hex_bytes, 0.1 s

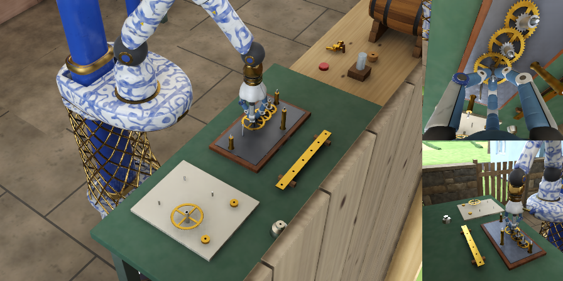R 95 1208 1334, 2 100 -1, 79 -2 -62, 8, tips 0 -11 146, 11 6 146, -11 7 146. Base. Camera 2094, -3 70 71, 100 4 0

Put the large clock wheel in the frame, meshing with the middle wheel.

8008017DA800800800ECB8007F3802800800800800800800800800800
